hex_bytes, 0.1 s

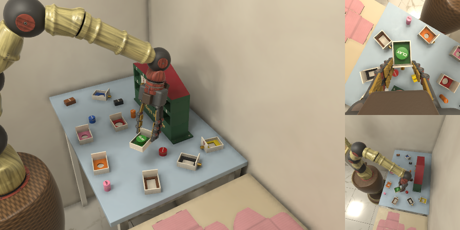R -85 741 917, -16 97 -20, -87 -5 48, 56. Base. Camera 881, 1 59 81, 100 -1 0

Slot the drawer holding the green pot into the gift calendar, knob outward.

83F83C7728948295D99A8800800800
